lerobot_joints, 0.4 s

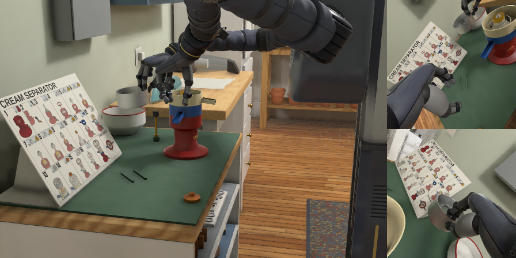R joints 59 62 -63 105 73 -35 3, 605 -212 210, 28 20 -94, 74 58 34, 0, tips 15 40 124, 24 55 125, 7 55 126, -10 43 56, -22 42 51. L joints 123 47 -122 137 62 -53 74, 432 108 248, 0 0 -100, -89 45 0, 39, tips 15 -19 124, 23 -74 125, 6 -74 125, -10 -41 66, -21 -40 59. Torso joints 709. Base. Camera 156 1319 517, 18 -95 -27, -98 -19 0
{"right_j1.pos": 59.5, "right_j2.pos": 61.8, "right_j3.pos": -63.4, "right_j4.pos": 105.2, "right_j5.pos": 73.0, "right_j6.pos": -35.4, "right_j7.pos": 2.8, "right_grip.pos": 0, "right_thumb_x.pos": 15.2, "right_thumb_y.pos": 40.0, "right_thumb_z.pos": 124.0, "right_index_x.pos": 23.6, "right_index_y.pos": 55.1, "right_index_z.pos": 125.5, "right_middle_x.pos": 6.9, "right_middle_y.pos": 55.2, "right_middle_z.pos": 125.8, "right_ring_x.pos": -9.7, "right_ring_y.pos": 43.2, "right_ring_z.pos": 55.7, "right_little_x.pos": -22.0, "right_little_y.pos": 41.5, "right_little_z.pos": 50.6, "left_j1.pos": 122.8, "left_j2.pos": 47.0, "left_j3.pos": -122.3, "left_j4.pos": 137.3, "left_j5.pos": 61.7, "left_j6.pos": -53.3, "left_j7.pos": 74.3, "left_grip.pos": 41, "left_thumb_x.pos": 15.5, "left_thumb_y.pos": -19.5, "left_thumb_z.pos": 124.1, "left_index_x.pos": 23.3, "left_index_y.pos": -73.9, "left_index_z.pos": 125.2, "left_middle_x.pos": 6.5, "left_middle_y.pos": -73.8, "left_middle_z.pos": 125.2, "left_ring_x.pos": -9.6, "left_ring_y.pos": -40.6, "left_ring_z.pos": 65.9, "left_little_x.pos": -21.1, "left_little_y.pos": -39.6, "left_little_z.pos": 59.3, "t1.pos": 709.1, "forward.pos": 0.0, "left.pos": 0.0, "turn_left.pos": 0.0}

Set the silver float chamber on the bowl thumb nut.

{"right_j1.pos": 61.4, "right_j2.pos": 71.7, "right_j3.pos": -57.7, "right_j4.pos": 114.3, "right_j5.pos": 99.4, "right_j6.pos": -42.3, "right_j7.pos": -19.1, "right_grip.pos": 0, "right_thumb_x.pos": 17.1, "right_thumb_y.pos": 55.5, "right_thumb_z.pos": 117.9, "right_index_x.pos": 22.2, "right_index_y.pos": 46.7, "right_index_z.pos": 122.2, "right_middle_x.pos": 5.8, "right_middle_y.pos": 45.7, "right_middle_z.pos": 121.0, "right_ring_x.pos": -9.8, "right_ring_y.pos": 43.4, "right_ring_z.pos": 55.6, "right_little_x.pos": -21.4, "right_little_y.pos": 40.7, "right_little_z.pos": 51.3, "left_j1.pos": 122.8, "left_j2.pos": 47.0, "left_j3.pos": -122.2, "left_j4.pos": 137.3, "left_j5.pos": 61.7, "left_j6.pos": -53.3, "left_j7.pos": 74.4, "left_grip.pos": 41, "left_thumb_x.pos": 15.9, "left_thumb_y.pos": -20.0, "left_thumb_z.pos": 124.1, "left_index_x.pos": 23.2, "left_index_y.pos": -73.8, "left_index_z.pos": 125.2, "left_middle_x.pos": 6.5, "left_middle_y.pos": -73.8, "left_middle_z.pos": 125.2, "left_ring_x.pos": -9.6, "left_ring_y.pos": -40.6, "left_ring_z.pos": 65.5, "left_little_x.pos": -20.9, "left_little_y.pos": -39.6, "left_little_z.pos": 59.3, "t1.pos": 709.2, "forward.pos": 0.0, "left.pos": 0.0, "turn_left.pos": 0.0}
